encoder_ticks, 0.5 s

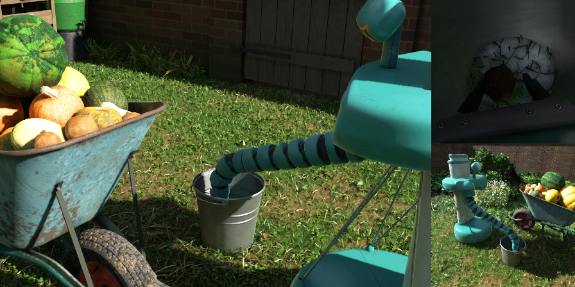R joints 10 22 -5 1 -4 -24 -16, 709 -195 42, -7 1 -100, 29 -96 -3, 82. Torso joints 62. Camera -303 1244 1132, 55 -75 -37, -81 -59 1
2159,2299,1992,2057,2004,1770,1866,82,62

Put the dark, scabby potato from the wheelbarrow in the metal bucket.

2325,2300,1886,2060,1926,1755,1916,82,62
